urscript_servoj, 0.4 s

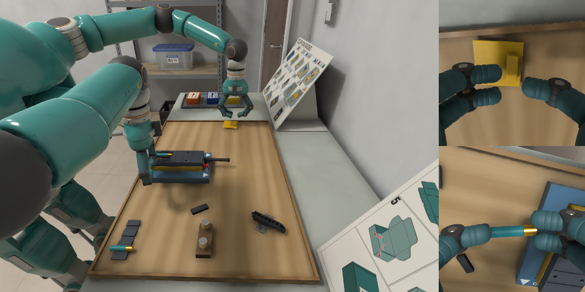R joints 94 52 -69 126 87 -91 -11, 362 -80 73, 0 1 -100, -26 96 1, 35, tips 0 -27 129, 12 23 130, -12 27 131. L joints 105 64 -95 79 -77 73 28, 575 285 49, 0 0 -100, 99 -12 0, 17, tips 0 17 129, 12 -16 131, -12 -17 130. Torso joints 437. Base. Camera 553 -517 430, -4 84 -54, 100 4 -2
servoj([1.6369, 0.9022, -1.2001, 2.1960, 1.5136, -1.5824, -0.1963]) # right
rq_move(185) # right
set_thumb([0.000, -0.027, 0.129]) # right
set_index([0.012, 0.023, 0.130]) # right
set_middle([-0.012, 0.027, 0.131]) # right
servoj([1.8276, 1.1242, -1.6502, 1.3853, -1.3508, 1.2770, 0.4836]) # left
rq_move(221) # left
set_thumb([0.000, 0.017, 0.129]) # left
set_index([0.012, -0.016, 0.131]) # left
set_middle([-0.012, -0.017, 0.130]) # left
set_torso([0.437])
set_base([0.000, 0.000, 0.0000])

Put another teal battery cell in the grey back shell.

servoj([1.7175, 0.7322, -1.2477, 2.0627, 1.5165, -1.5793, -0.9272]) # right
rq_move(215) # right
set_thumb([0.000, -0.025, 0.128]) # right
set_middle([-0.012, 0.024, 0.130]) # right
servoj([1.8297, 1.1265, -1.6494, 1.3875, -1.3506, 1.2778, 0.4842]) # left
set_index([0.012, -0.016, 0.130]) # left
set_base([0.000, 0.000, 0.0001])
